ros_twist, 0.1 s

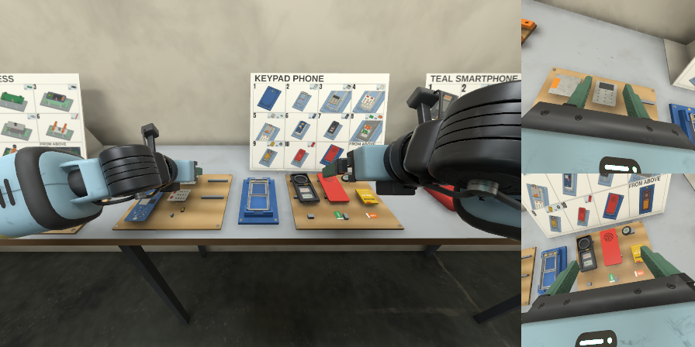R 551 -194 115, 75 0 -66, 0 -100 0, 110. L 663 206 39, 82 0 -57, 1 -100 1, 56. Base. Head 0 35. Camera 263 0 315, 82 0 -58, 0 -100 0

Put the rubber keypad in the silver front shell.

right_twist: {linear: {x: 0.000, y: 0.000, z: 0.000}, angular: {x: 0.00, y: 0.00, z: 0.00}}
right_gripper: {position: 0.110}
left_twist: {linear: {x: 0.000, y: 0.001, z: -0.041}, angular: {x: 0.00, y: 0.00, z: 0.00}}
left_gripper: {position: 0.056}
cmd_vel: {linear: {x: 0.000, y: 0.000}, angular: {z: 0.00}}
head: {pan: 0.00, tilt: 0.00}
